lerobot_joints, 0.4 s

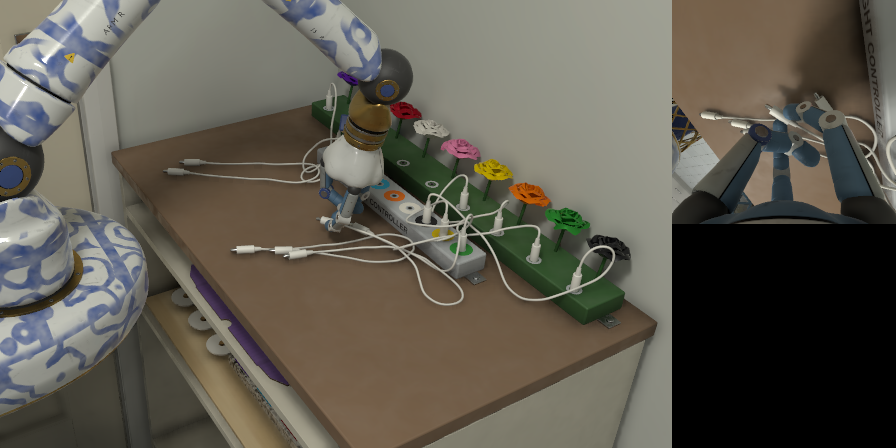R joints -8 43 -22 95 29 60 25, 515 -15 884, -16 21 -97, 58 -77 -26, 18, tips 0 28 102, 10 2 144, -12 1 144. Torso joints 540. Base. Camera -67 -922 1585, 45 70 -55, 85 -52 4
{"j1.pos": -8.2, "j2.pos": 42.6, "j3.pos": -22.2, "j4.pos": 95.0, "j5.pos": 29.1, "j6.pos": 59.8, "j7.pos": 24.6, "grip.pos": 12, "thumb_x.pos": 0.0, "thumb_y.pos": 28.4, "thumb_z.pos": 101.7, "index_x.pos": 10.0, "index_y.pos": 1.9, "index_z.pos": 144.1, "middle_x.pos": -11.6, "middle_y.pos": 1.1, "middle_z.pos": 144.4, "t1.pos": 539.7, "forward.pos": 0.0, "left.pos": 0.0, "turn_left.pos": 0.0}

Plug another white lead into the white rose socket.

{"j1.pos": -15.3, "j2.pos": 39.9, "j3.pos": -21.6, "j4.pos": 96.9, "j5.pos": 28.8, "j6.pos": 58.1, "j7.pos": 32.1, "grip.pos": 2, "thumb_x.pos": 0.0, "thumb_y.pos": 28.5, "thumb_z.pos": 102.3, "index_x.pos": -5.0, "index_y.pos": -1.1, "index_z.pos": 136.0, "middle_x.pos": 2.5, "middle_y.pos": 2.1, "middle_z.pos": 138.0, "t1.pos": 539.6, "forward.pos": -0.1, "left.pos": 0.1, "turn_left.pos": 0.0}
